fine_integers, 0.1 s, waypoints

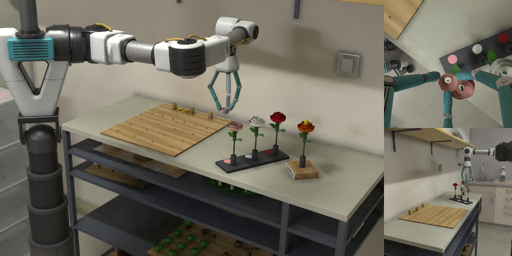R 34 -657 224, 0 0 -100, -58 -81 0, 29, tips 0 -21 200, 18 10 200, -18 10 200. Base. Camera -1778 -198 927, 91 -17 -39, -18 -98 1
3423,-65685,22363,29917,-9552,62,2874,0,-2101,19957,1800,1006,19969,-1803,1011,19970,0,0,0

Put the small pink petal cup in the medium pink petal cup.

424,-67734,21241,30000,-9473,-40,2667,0,-2034,19947,1691,960,19950,-1683,956,19949,10,-6,1
